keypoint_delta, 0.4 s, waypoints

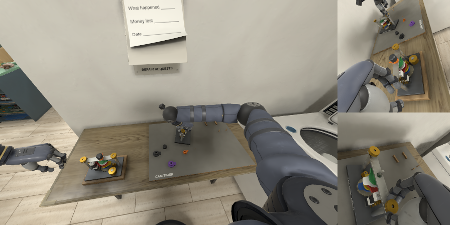R 83 525 447, -1 100 -1, 81 1 59, 18, tips 14 31 123, 25 64 125, 6 66 125, -10 43 56, -22 42 51. L -459 465 205, 6 100 3, -85 7 -53, 18, tips 15 -30 124, 24 -63 126, 6 -63 125, -10 -40 66, -21 -39 60. Base. Camera 1509, 0 65 76, 100 0 0

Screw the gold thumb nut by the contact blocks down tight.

R501499499504500502496500498t500499500i500501500m500501500r500500500l500500500 L500499499497501499504500503t500500500i500500500m500499500r500500500l500500500 B500500500
